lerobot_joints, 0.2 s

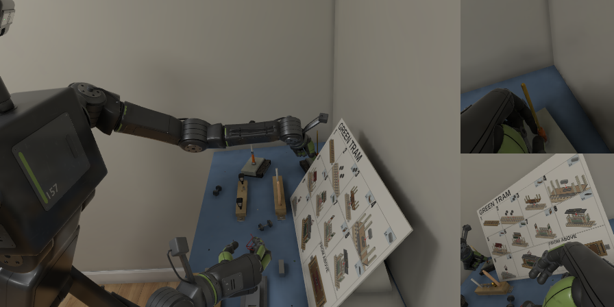R joints 39 46 -67 109 -141 12 -88, 462 -8 130, -5 94 -35, 100 5 0, 30, tips 15 24 124, 24 69 125, 6 69 126, -10 40 66, -21 39 59. L joints 50 26 -25 46 -4 -74 109, 652 477 40, 42 1 -91, 12 -99 4, 0, tips 17 -35 106, 19 -53 108, 7 -43 68, -10 -41 61, -22 -40 55. Torso joints 461. Base. Camera 571 -480 635, -20 85 -49, 98 14 -14
{"right_j1.pos": 38.9, "right_j2.pos": 46.3, "right_j3.pos": -67.0, "right_j4.pos": 108.7, "right_j5.pos": -141.2, "right_j6.pos": 11.6, "right_j7.pos": -87.8, "right_grip.pos": 31, "right_thumb_x.pos": 15.0, "right_thumb_y.pos": 24.1, "right_thumb_z.pos": 124.0, "right_index_x.pos": 24.1, "right_index_y.pos": 68.9, "right_index_z.pos": 125.1, "right_middle_x.pos": 6.4, "right_middle_y.pos": 69.5, "right_middle_z.pos": 125.5, "right_ring_x.pos": -10.0, "right_ring_y.pos": 40.3, "right_ring_z.pos": 65.6, "right_little_x.pos": -21.3, "right_little_y.pos": 38.7, "right_little_z.pos": 59.1, "left_j1.pos": 50.1, "left_j2.pos": 25.6, "left_j3.pos": -24.7, "left_j4.pos": 46.3, "left_j5.pos": -3.7, "left_j6.pos": -74.5, "left_j7.pos": 109.1, "left_grip.pos": 0, "left_thumb_x.pos": 17.4, "left_thumb_y.pos": -35.1, "left_thumb_z.pos": 106.4, "left_index_x.pos": 18.9, "left_index_y.pos": -53.0, "left_index_z.pos": 107.9, "left_middle_x.pos": 6.6, "left_middle_y.pos": -43.5, "left_middle_z.pos": 68.1, "left_ring_x.pos": -10.3, "left_ring_y.pos": -40.9, "left_ring_z.pos": 60.6, "left_little_x.pos": -21.7, "left_little_y.pos": -40.0, "left_little_z.pos": 55.1, "t1.pos": 460.6, "forward.pos": 0.0, "left.pos": 0.0, "turn_left.pos": 0.0}

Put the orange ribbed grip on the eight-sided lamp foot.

{"right_j1.pos": 39.0, "right_j2.pos": 46.2, "right_j3.pos": -67.1, "right_j4.pos": 108.6, "right_j5.pos": -141.1, "right_j6.pos": 11.6, "right_j7.pos": -87.8, "right_grip.pos": 32, "right_thumb_x.pos": 15.0, "right_thumb_y.pos": 24.2, "right_thumb_z.pos": 124.0, "right_index_x.pos": 23.9, "right_index_y.pos": 68.5, "right_index_z.pos": 125.1, "right_middle_x.pos": 6.3, "right_middle_y.pos": 69.4, "right_middle_z.pos": 125.6, "right_ring_x.pos": -10.0, "right_ring_y.pos": 40.1, "right_ring_z.pos": 65.3, "right_little_x.pos": -20.9, "right_little_y.pos": 38.8, "right_little_z.pos": 59.1, "left_j1.pos": 50.9, "left_j2.pos": 25.1, "left_j3.pos": -24.9, "left_j4.pos": 44.5, "left_j5.pos": -3.9, "left_j6.pos": -73.7, "left_j7.pos": 109.1, "left_grip.pos": 0, "left_thumb_x.pos": 17.4, "left_thumb_y.pos": -35.1, "left_thumb_z.pos": 106.4, "left_index_x.pos": 18.9, "left_index_y.pos": -53.0, "left_index_z.pos": 107.9, "left_middle_x.pos": 6.5, "left_middle_y.pos": -43.5, "left_middle_z.pos": 68.3, "left_ring_x.pos": -10.4, "left_ring_y.pos": -41.1, "left_ring_z.pos": 60.4, "left_little_x.pos": -21.2, "left_little_y.pos": -39.9, "left_little_z.pos": 55.3, "t1.pos": 460.6, "forward.pos": 0.1, "left.pos": 0.0, "turn_left.pos": 0.0}
